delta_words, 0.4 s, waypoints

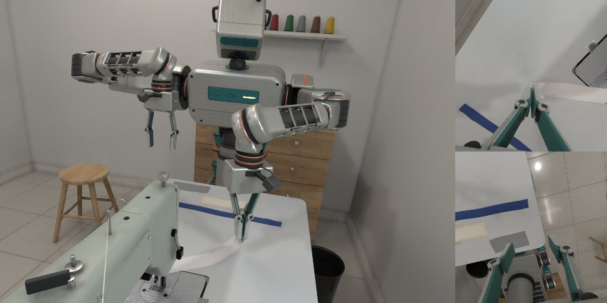R -204 296 917, 0 100 0, -97 0 24, 71. L 63 398 581, 0 100 -1, -96 0 -30, 1. Camera 1226, 2 32 95, 100 -7 0

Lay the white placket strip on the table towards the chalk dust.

R right 0 L left 38 up 127 away 56 tipnear 1 cw 8 tipleft 10 close 1
